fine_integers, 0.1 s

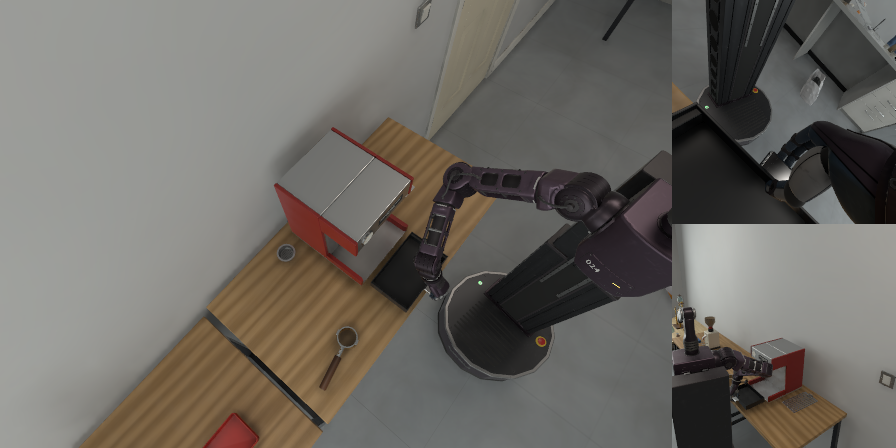R 330 -278 876, 6 -27 -96, -26 93 -28, 25, tips 13 20 104, 17 58 105, 4 57 105, -10 56 102, -23 53 92. Base. Camera 754 -165 2134, -23 -36 -90, -78 63 -6
33034,-27823,87632,-4114,30557,-4321,2480,1317,2001,10434,1740,5777,10549,350,5706,10451,-1034,5563,10226,-2334,5341,9151,0,0,0

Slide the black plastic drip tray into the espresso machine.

33272,-28901,87596,-4107,30536,-4431,977,1407,4667,9444,1696,4243,10118,378,5008,10201,-1020,5232,10161,-2332,5337,9152,19,7,0
